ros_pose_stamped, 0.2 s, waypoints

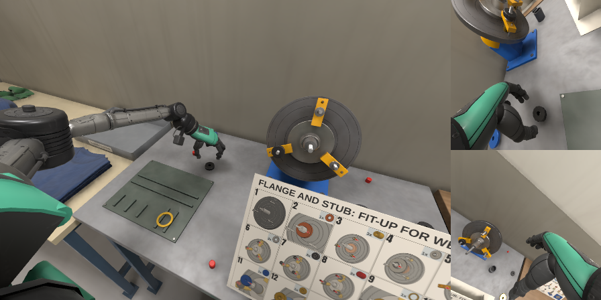R 473 -151 594, 0 0 -100, 100 0 0, 96, tips 15 -12 123, 21 106 124, 4 106 125, -13 107 122, -28 104 102. L 558 339 65, 8 10 -99, -52 85 5, 58, tips 15 -10 124, 23 -83 125, 6 -83 125, -10 -40 66, -21 -39 59. Base. Head 26 39. Camera 88 37 567, 68 33 -65, 43 -90 -1
right_pose: {position: {x: 0.4733, y: -0.1509, z: 0.5941}, orientation: {x: -0.707, y: -0.707, z: 0.000, w: 0.000}}
right_gripper: {position: 0.0960}
right_thumb: {thumb_x: 0.0149, thumb_y: -0.0120, thumb_z: 0.1231}
right_index: {index_x: 0.0211, index_y: 0.1056, index_z: 0.1242}
right_middle: {middle_x: 0.0039, middle_y: 0.1063, middle_z: 0.1253}
right_ring: {ring_x: -0.0125, ring_y: 0.1067, ring_z: 0.1216}
right_little: {little_x: -0.0281, little_y: 0.1044, little_z: 0.1022}
left_pose: {position: {x: 0.5576, y: 0.3395, z: 0.0652}, orientation: {x: -0.267, y: 0.962, z: 0.038, w: 0.050}}
left_gripper: {position: 0.0578}
left_thumb: {thumb_x: 0.0148, thumb_y: -0.0102, thumb_z: 0.1241}
left_index: {index_x: 0.0233, index_y: -0.0827, index_z: 0.1250}
left_middle: {middle_x: 0.0063, middle_y: -0.0833, middle_z: 0.1249}
left_ring: {ring_x: -0.0100, ring_y: -0.0401, ring_z: 0.0656}
left_little: {little_x: -0.0214, little_y: -0.0386, little_z: 0.0592}
base: {forward: 0.0000, left: 0.0000, turn_left: 0.000}
head: {pan: 0.447, tilt: 0.684}

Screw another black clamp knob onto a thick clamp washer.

right_pose: {position: {x: 0.4735, y: -0.1512, z: 0.5939}, orientation: {x: -0.707, y: -0.707, z: 0.000, w: 0.000}}
left_pose: {position: {x: 0.5575, y: 0.3465, z: 0.0537}, orientation: {x: -0.318, y: 0.948, z: 0.013, w: 0.017}}
left_gripper: {position: 0.0582}
left_thumb: {thumb_x: 0.0146, thumb_y: -0.0099, thumb_z: 0.1241}
left_index: {index_x: 0.0233, index_y: -0.0829, index_z: 0.1250}
left_middle: {middle_x: 0.0063, middle_y: -0.0835, middle_z: 0.1249}
left_ring: {ring_x: -0.0101, ring_y: -0.0402, ring_z: 0.0658}
left_little: {little_x: -0.0209, little_y: -0.0386, little_z: 0.0588}
